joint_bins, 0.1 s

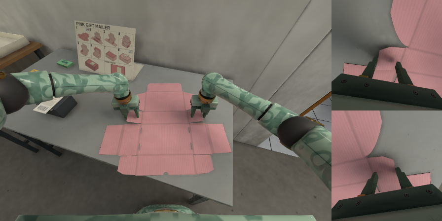R joints 61 25 -64 74 92 -104 74, 541 -164 814, 0 6 -100, 0 -100 -6, 50. L joints 89 27 -112 76 110 -71 70, 538 171 815, 1 -5 -100, 1 -100 5, 50. Torso joints 328. Base. Head 0 52. Camera 144 0 1357, 62 0 -79, 0 -100 0

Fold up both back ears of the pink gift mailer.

131 127 127 128 133 123 133 110 131 127 128 131 129 125 132 109 128 128 128 128 128 128
